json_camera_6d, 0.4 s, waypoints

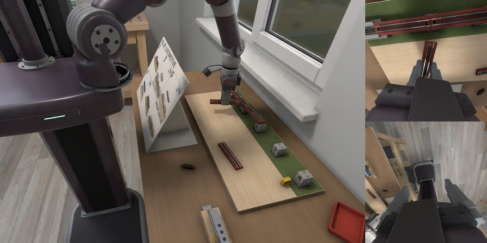R -371 50 236, -1 77 64, -97 14 -19, 94. L 176 -89 894, 0 77 63, -5 63 -77, 25. Base. Camera 576, 1 -77 -64
{"right": {"position": [-0.371, 0.050, 0.236], "rotation": [0.235, 0.619, -0.750, -0.972, 0.144, -0.186], "gripper": 0.094}, "left": {"position": [0.176, -0.089, 0.894], "rotation": [0.999, 0.038, -0.039, -0.054, 0.632, -0.773], "gripper": 0.025}, "base": [0.000, 0.000, 0.000]}

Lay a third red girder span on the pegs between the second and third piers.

{"right": {"position": [-0.370, 0.051, 0.236], "rotation": [0.236, 0.620, -0.749, -0.972, 0.145, -0.185], "gripper": 0.094}, "left": {"position": [0.231, -0.059, 0.831], "rotation": [0.856, 0.331, -0.398, -0.517, 0.537, -0.667], "gripper": 0.015}, "base": [0.000, 0.000, 0.000]}
